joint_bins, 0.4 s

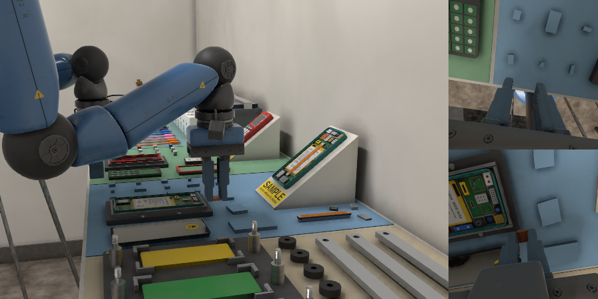R joints -27 3 110 0 -113 -63, 401 -51 39, 0 0 -100, 100 0 0, 15. L joints -26 -39 142 0 -103 -153, 187 162 39, 0 0 -100, 1 -100 0, 30. Torso joints 699. Base. Camera 224 -891 314, 22 95 -22, 97 -23 0

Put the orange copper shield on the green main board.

89 130 125 127 129 166 0 127 128 128 128 128 128 81 128 128 128 128
